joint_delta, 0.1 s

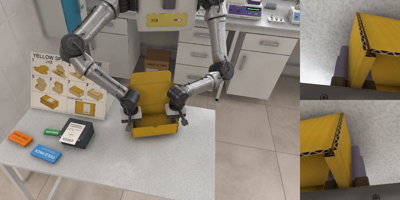R joints 75 38 -116 96 72 -57 -117, 476 -207 862, 0 0 -100, 6 -100 0, 9. L joints 37 10 -61 87 37 -98 -118, 463 8 864, 0 1 -100, 6 -100 -1, 9. Torso joints 453. Base. Camera 1243 -208 1758, -72 8 -69, 9 100 2

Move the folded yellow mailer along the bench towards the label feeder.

R500498500499499498502491 L499502501502501501500491 B485450532
